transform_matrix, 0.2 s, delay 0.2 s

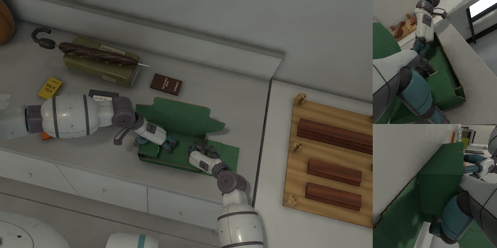R 568 -378 35, 86 -8 -50, 9 100 0, 0, tips 23 44 133, 28 62 134, 8 56 78. L 536 -182 40, -1 1 -100, 4 100 1, 112, tips 21 12 152, 30 -121 154, 6 -120 154. Base. Camera 31 -229 1342, 43 -5 -90, 7 -99 9
right matrix: -0.502 0.089 0.860 0.568 0.041 0.996 -0.080 -0.378 -0.864 -0.005 -0.504 0.035; gripper: 0.000; thumb: 0.023 0.044 0.133; index: 0.028 0.062 0.134; middle: 0.008 0.056 0.078
left matrix: -0.999 0.036 -0.008 0.536 0.036 0.999 0.011 -0.182 0.009 0.011 -1.000 0.040; gripper: 0.112; thumb: 0.021 0.012 0.152; index: 0.030 -0.121 0.154; middle: 0.006 -0.120 0.154
base: 0.000 0.000 0.000

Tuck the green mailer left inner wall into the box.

right matrix: -0.498 0.089 0.863 0.568 0.040 0.996 -0.079 -0.378 -0.866 -0.005 -0.499 0.034; thumb: 0.028 0.062 0.123; index: 0.033 0.045 0.121
left matrix: -1.000 0.019 -0.005 0.538 0.019 1.000 -0.023 -0.181 0.004 -0.023 -1.000 0.045; gripper: 0.108; thumb: 0.021 0.005 0.153; index: 0.030 -0.123 0.154; middle: 0.006 -0.123 0.154
